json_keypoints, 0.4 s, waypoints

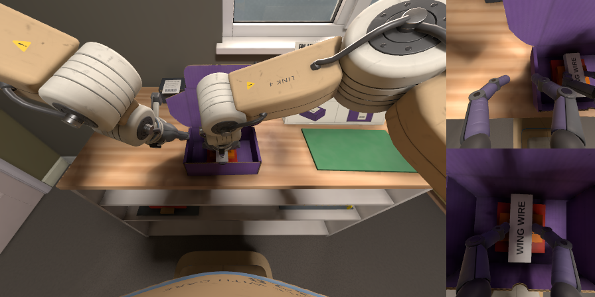R 468 5 48, 50 1 -87, 3 -100 0, 35, tips 0 -26 146, 0 26 146. L 449 154 117, 60 0 -80, 1 -100 0, 37, tips 0 27 146, 0 -27 147. Base. Head 0 50. Camera 111 1 473, 64 0 -77, 0 -100 0
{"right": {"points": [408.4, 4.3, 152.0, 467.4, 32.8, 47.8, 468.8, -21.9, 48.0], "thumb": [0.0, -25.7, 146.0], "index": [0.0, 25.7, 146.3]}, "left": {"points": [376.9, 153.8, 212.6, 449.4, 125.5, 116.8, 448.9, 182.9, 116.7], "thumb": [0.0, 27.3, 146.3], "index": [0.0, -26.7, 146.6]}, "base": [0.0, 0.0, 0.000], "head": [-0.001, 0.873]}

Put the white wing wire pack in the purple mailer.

{"right": {"points": [408.6, 1.7, 151.6, 467.8, 23.0, 47.5, 468.8, -16.9, 47.5], "thumb": [0.0, -17.9, 143.3], "index": [0.0, 12.8, 142.8]}, "left": {"points": [377.1, 153.8, 212.4, 449.6, 125.6, 116.6, 449.1, 182.9, 116.6], "index": [0.0, -26.8, 146.5]}, "head": [-0.004, 0.872]}
